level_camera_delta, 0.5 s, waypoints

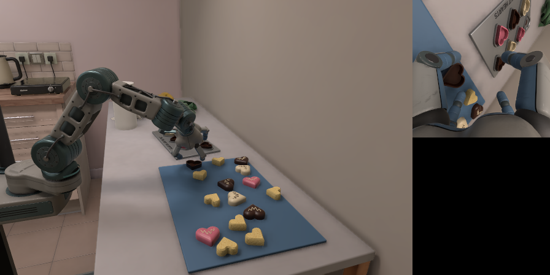R -51 430 1028, 10 71 70, 77 -50 40, 108, tips 0 -64 157, 64 0 157, 0 63 158, -64 0 158. Base. Camera 517, 0 35 94, 100 -1 0

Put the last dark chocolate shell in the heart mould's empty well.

R510530506500499500499t500500500i500500500m500500500r500500500 B500500500
